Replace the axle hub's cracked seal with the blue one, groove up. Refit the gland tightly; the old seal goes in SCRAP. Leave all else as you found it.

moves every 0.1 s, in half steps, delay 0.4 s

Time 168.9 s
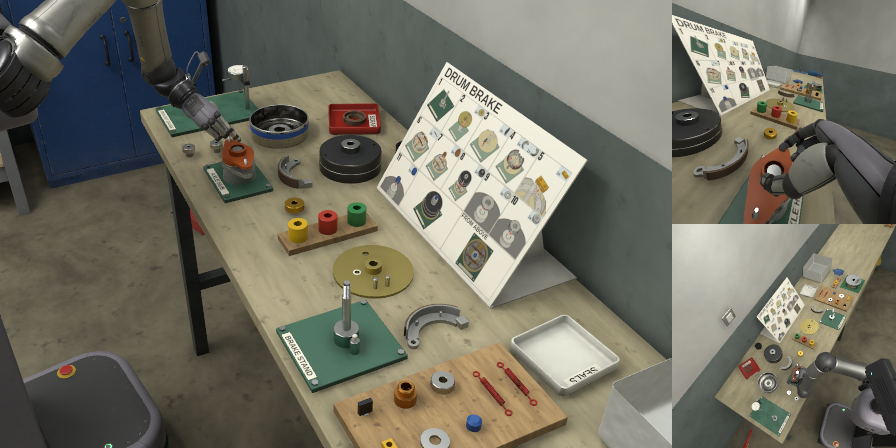C535 R447690604556581516549483415024t513514604i513566605m505536562r492534555e407594583

R476496553458382543500
R476498553467378544500
R474502555476372534500
R471510556484364522500
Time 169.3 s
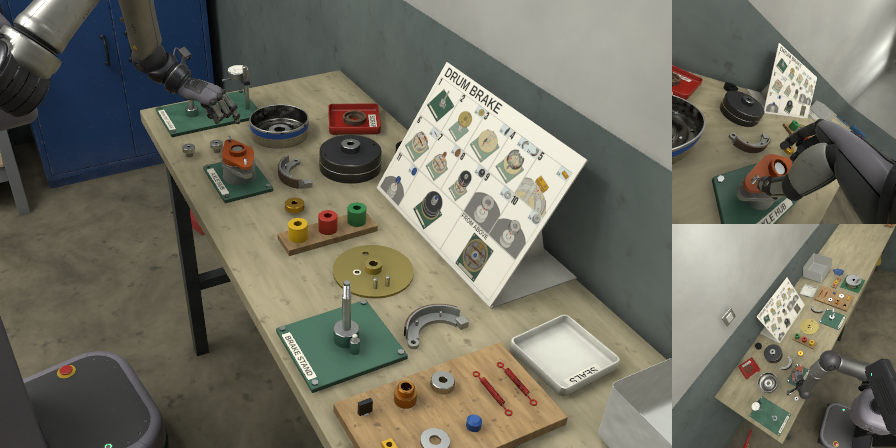C535 R442688614530595509591475466029t513511604i512568605m505537563r492534556e407588579

R469526555492360512500
R471546549496356505500
R477570537497358501500
R487586521500368500500
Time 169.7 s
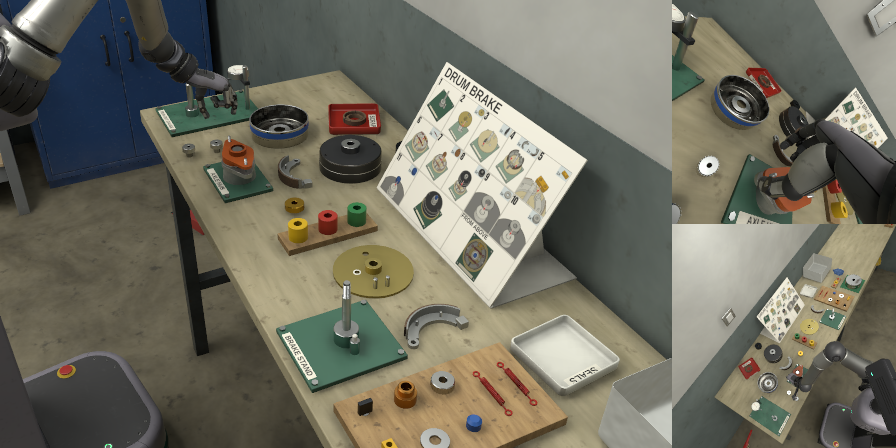C535 R438688622504600502594496535029t513510604i512568605m505537563r492534556e412585569

R496584507500402500500
R498570499500442500500
R498542499
hold
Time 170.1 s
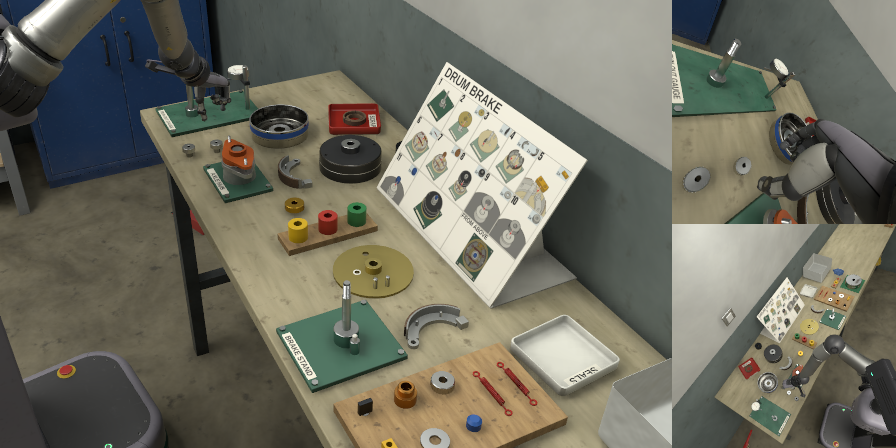C535 R433696630500600500541500591029t513510604i512568605m505537563r492534556e424595563

R497506501
hold
hold
hold
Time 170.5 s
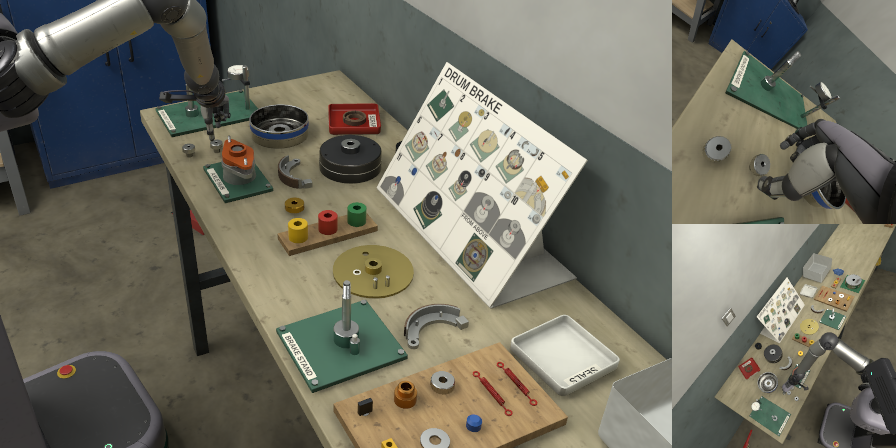C535 R433706631500600500508500600029t513510604i512568605m505537563r492534556e430605561

Rt500499500i500501500
Rt500495501i502507501m499501509
Rt500487501i504511501m499510527
Rt500486500i505516499m499535539
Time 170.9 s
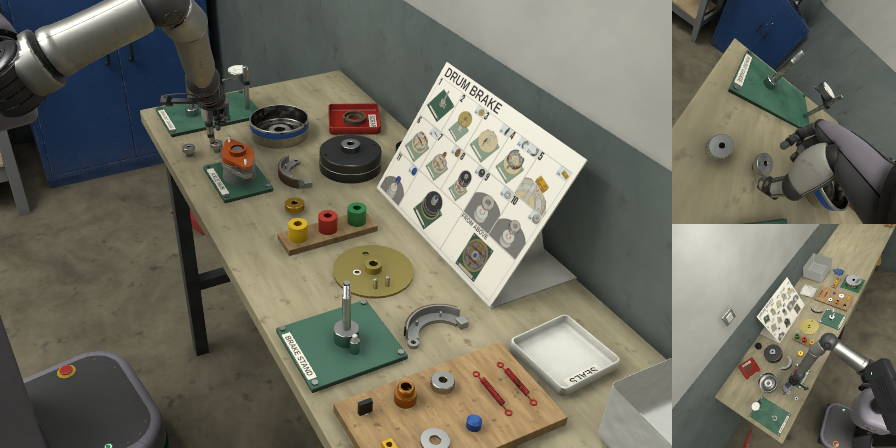C535 R433707631500600500508500600029t513510604i512568605m505537563r492534556e430605561

Rt500485498i505514498m501546532
Ri504509498m501537514
Rm501520501
Rm500511499
hold
